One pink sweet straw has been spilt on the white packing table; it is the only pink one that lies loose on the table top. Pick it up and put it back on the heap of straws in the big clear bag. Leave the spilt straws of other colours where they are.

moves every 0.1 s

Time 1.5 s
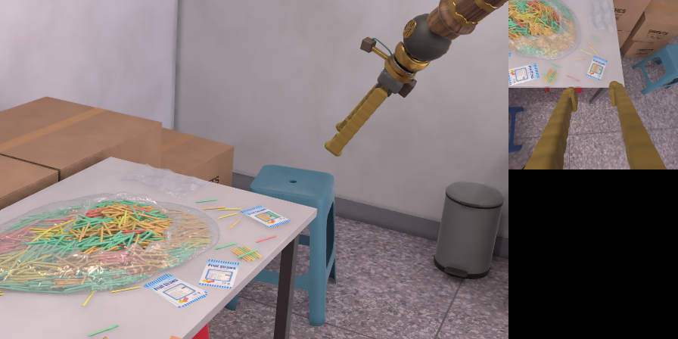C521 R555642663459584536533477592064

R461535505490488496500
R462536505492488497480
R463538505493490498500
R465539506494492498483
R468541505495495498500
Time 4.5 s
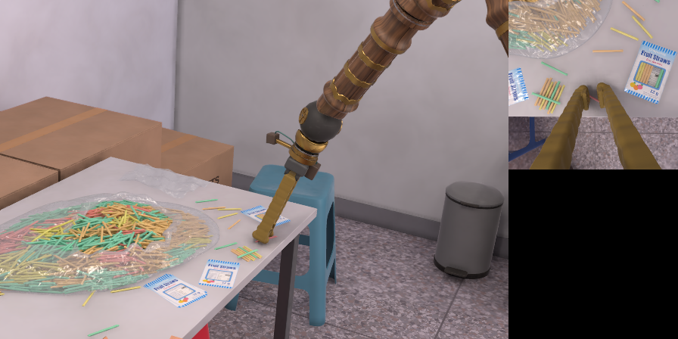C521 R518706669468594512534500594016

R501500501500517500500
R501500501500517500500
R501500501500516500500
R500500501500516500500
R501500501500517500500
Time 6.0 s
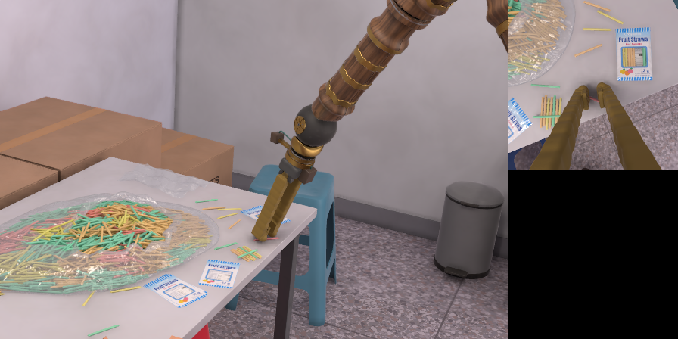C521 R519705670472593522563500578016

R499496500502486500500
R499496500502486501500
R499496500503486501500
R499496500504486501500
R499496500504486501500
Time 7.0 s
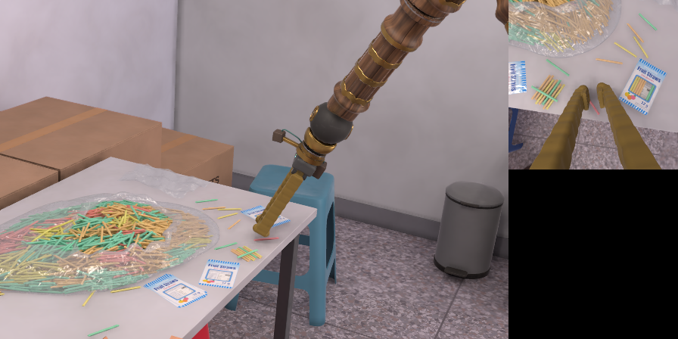C521 R517701671459589518514487598016

R498497500506487502500
R497497500506487502500
R497496501507487501500
R497497501507487501500
R498497500508487501500
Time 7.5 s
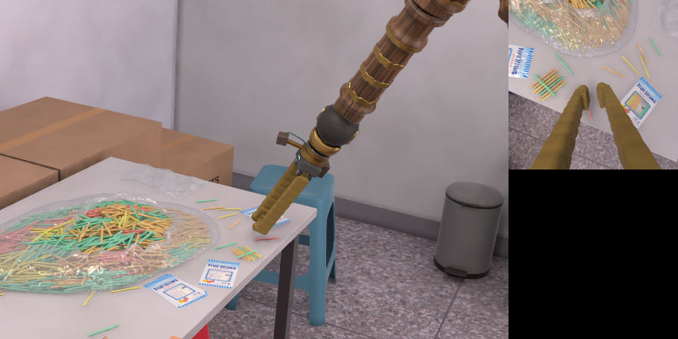C521 R516700671453586518490474596016

R498498500508487501500
R498498501507490501500
R498499501505492500500
R499499500503495500500
R499499500
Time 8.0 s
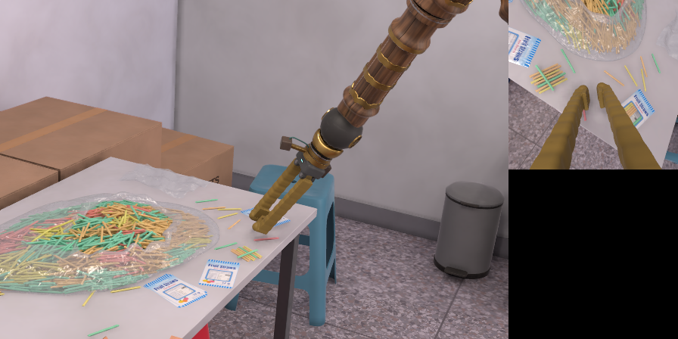C521 R515699671449584519476465590016

hold
hold
R500503500500501500500
R500507500
R500507500500501500500
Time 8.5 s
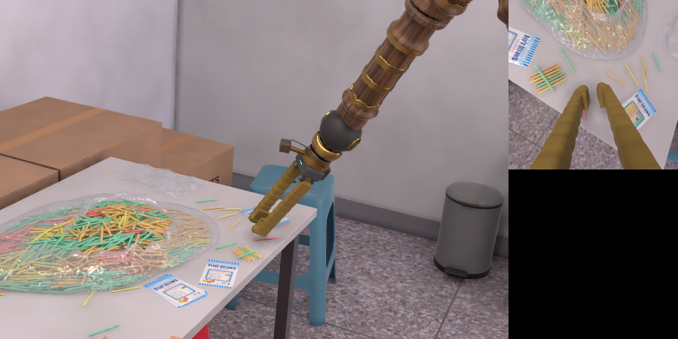C521 R515701671450584520477465591016

R501506500
R501506500
R500506500
R502504500
R505502501
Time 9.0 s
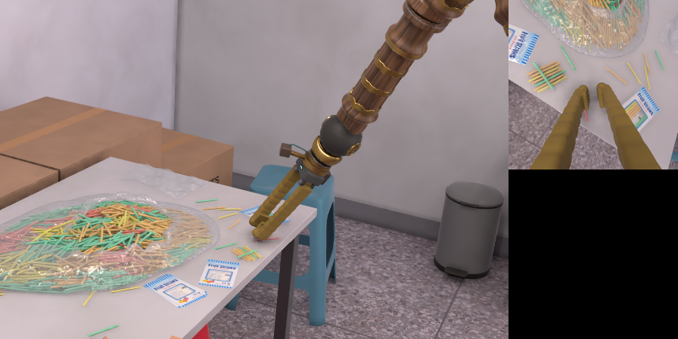C521 R515703671449584520478465591016

R508502502
R509502503
R510502503500500500500
R511502503
R511502503
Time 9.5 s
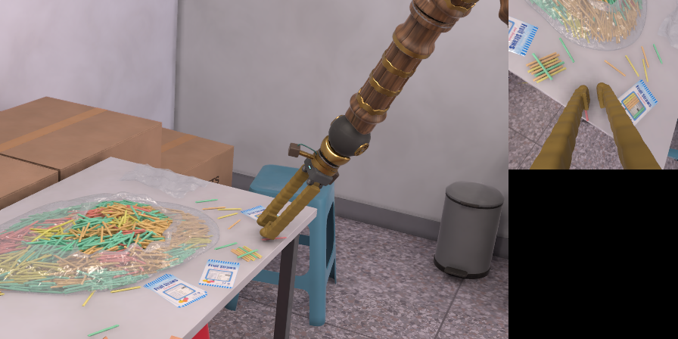C521 R520703673449584520478465591016

R511501504500500500500
R511501504
R510502504
R508502503
R507501502
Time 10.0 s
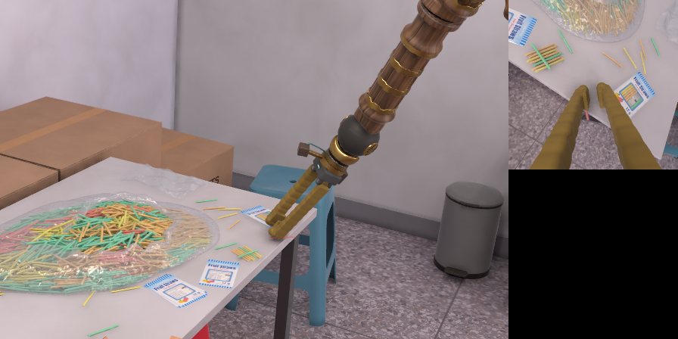C521 R525703674449584520478465591016

R504497501
R503494501
R506494500
R511497498
R516502497
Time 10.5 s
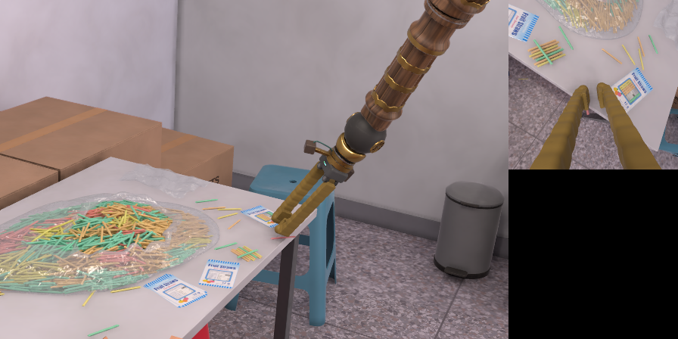C521 R530702674449584520478465591016

R518506497
R515507498
R511507498
R506504499
hold
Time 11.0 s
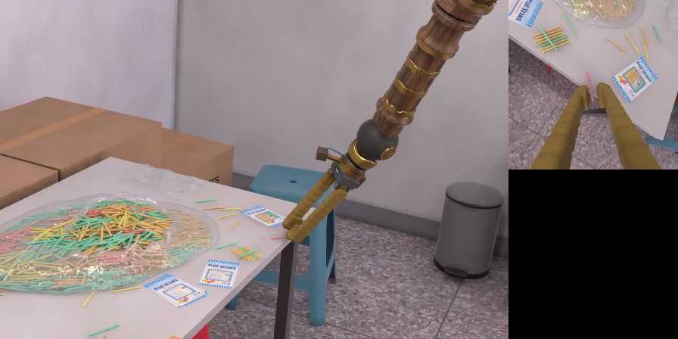C521 R536705673449584520478465591016

hold
R499502499502498503500
R499504499505497507500
R499504499506497508500
R499503500505497507500
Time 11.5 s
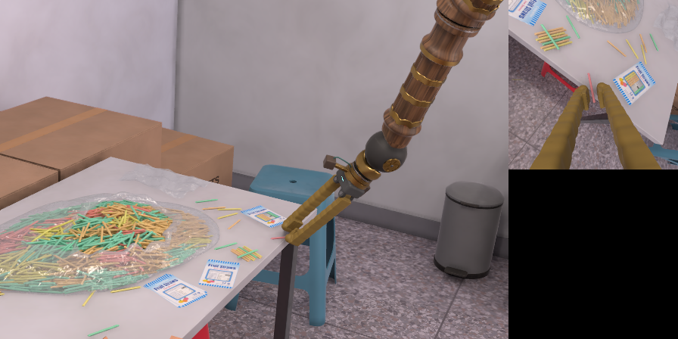C521 R535706673441577523478457587016

R500503501504497505500
R500503501502498503500
hold
hold
R500500499500500500491
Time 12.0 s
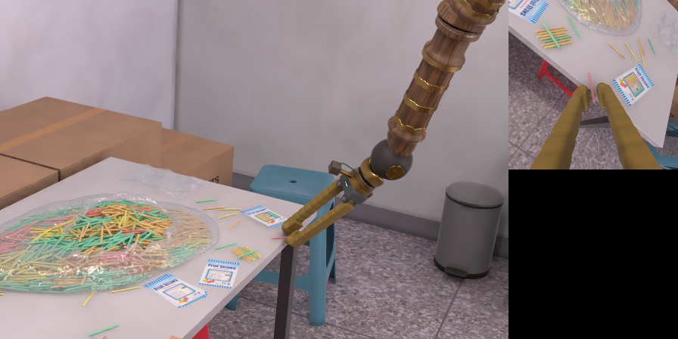C521 R535707673438574524478453586016

hold
hold
hold
hold
hold
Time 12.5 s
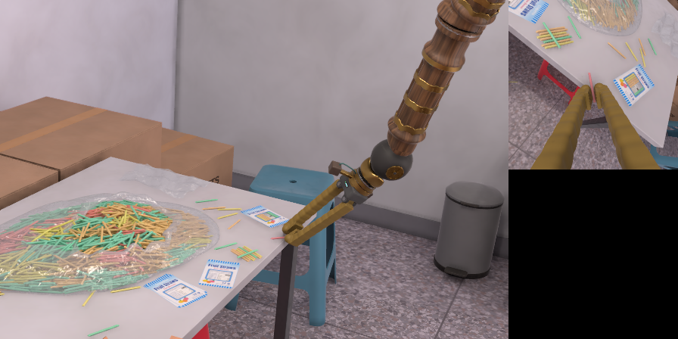C521 R535707673438574524478453586005

hold
hold
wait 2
R500497500
R500494500499501501500
R498489500498502501500
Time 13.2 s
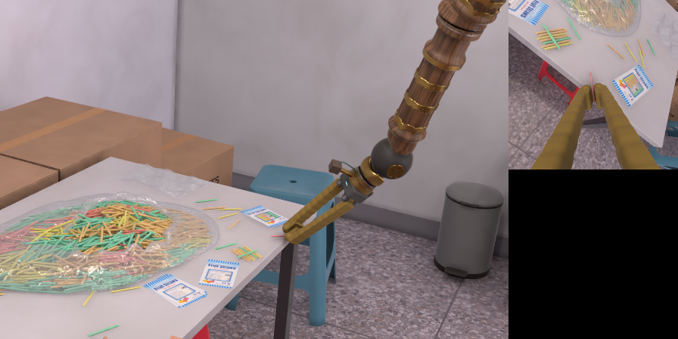C521 R535706673437574524478454586003

R496483499497502502500
R493476498496502502500
R488469497495503503500
R479465494494503503500
R471464492492503503500
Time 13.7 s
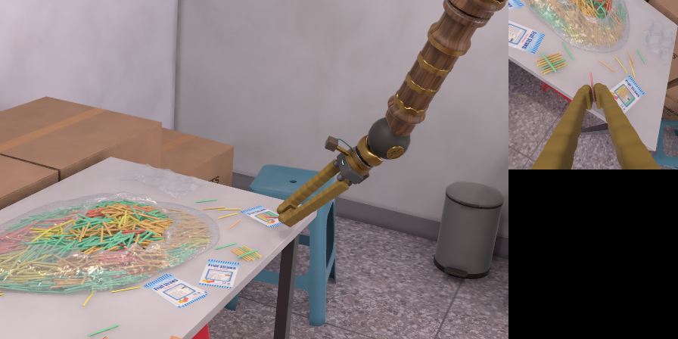C521 R529692671435573521485460591003

R464467491491502502500
R460472490492502502500
R458477490492502501500
R456481488492502500500
R454484488492502499500
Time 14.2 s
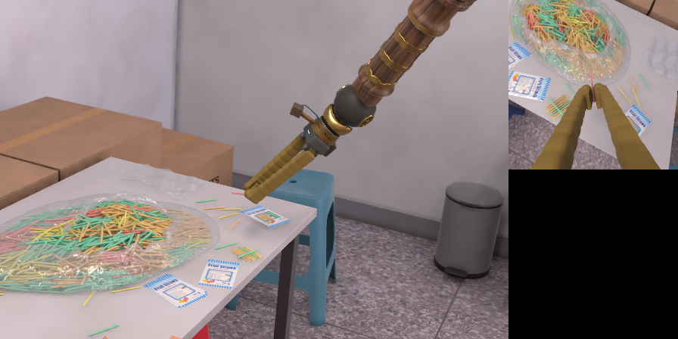C521 R506678666435575512489475596003

R453487488492503499500
R453490488492503499500
R453493488493504498500
R453496488494505497500
R452498488494505497500
